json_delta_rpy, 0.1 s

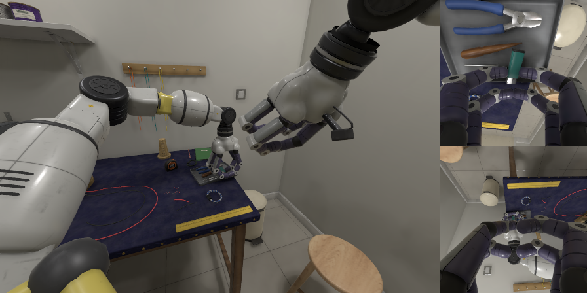R 595 168 322, 32 46 -83, -79 61 4, 0, tips 0 0 234, 29 18 173, -29 18 173, -29 -18 173. L 805 444 22, -3 -4 -100, 88 -47 0, 22, tips 29 23 210, 29 -24 210, -29 -11 210, -29 10 210. Camera 171 52 487, 77 52 -36, 56 -83 0

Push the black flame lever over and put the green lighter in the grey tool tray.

{"left": {"position": {"x": 0.0, "y": 0.0, "z": -2.3}, "grip": 0.04}}
